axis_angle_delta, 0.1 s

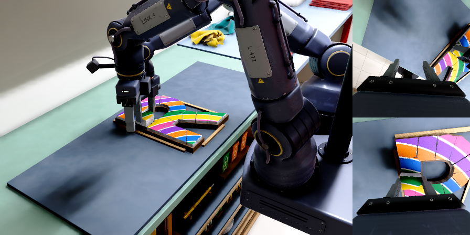R 539 79 68, 0 0 -100, -1 -100 0, 55. L 421 270 188, 0 0 -100, 45 -89 0, 64. Base. Camera -104 866 675, 47 -71 -52, -83 -55 -1

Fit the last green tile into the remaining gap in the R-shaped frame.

right position: 0.0 -0.1 -0.5; gripper: 5.1
left position: 0.0 0.0 0.0; rotation: 1.00 -0.02 0.07 0.1
base: 0.0 0.0 0.0
